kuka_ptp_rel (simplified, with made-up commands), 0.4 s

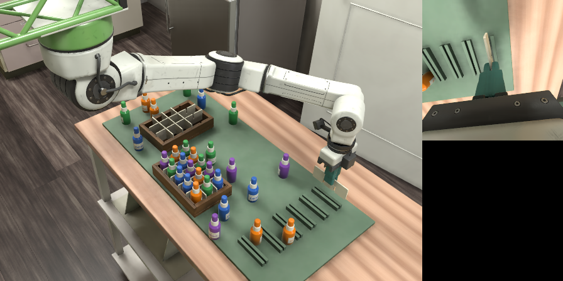R joints -3 70 84 61 -70 -86 33, 836 -308 100, 1 0 -100, 100 0 1, 2. Torso joints 605. Base. Camera 62 -747 992, 46 58 -67, 78 -62 0

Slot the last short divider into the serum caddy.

PTP_REL {A1 -13.38, A2 1.56, A3 0.00, A4 16.76, A5 -1.29, A6 -6.12, A7 -2.42}
GRIP(0.1)
